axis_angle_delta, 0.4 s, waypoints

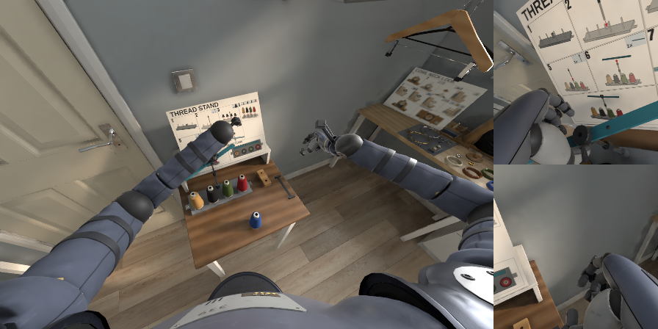R 598 -291 272, 29 49 -82, 87 -50 0, 19, tips 17 23 106, 17 71 107, 7 43 74, -10 40 65, -21 40 59. L 598 100 248, 0 0 -100, -62 -78 0, 26, tips 15 -26 125, 13 -92 125, 6 -44 74, -10 -40 66, -22 -39 60. Base. Camera 125 -6 765, 63 -7 -77, -10 -99 0

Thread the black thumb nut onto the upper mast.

right position: 0.1 -0.2 -0.1; rotation: 0.92 0.38 0.06 0.1; gripper: 2.0; thumb: 0.0 0.0 0.1; index: 0.0 0.0 0.1; middle: 0.0 0.0 0.0; ring: 0.0 0.0 0.0; little: 0.0 0.0 0.0
left position: 0.2 -0.2 0.1; rotation: 0.40 -0.02 -0.92 0.5; gripper: 2.4; thumb: 0.0 0.2 -0.1; index: 0.2 0.9 0.0; middle: 0.0 0.0 0.0; ring: 0.0 0.0 0.0; little: 0.0 0.0 0.0
base: 0.0 0.0 -0.1
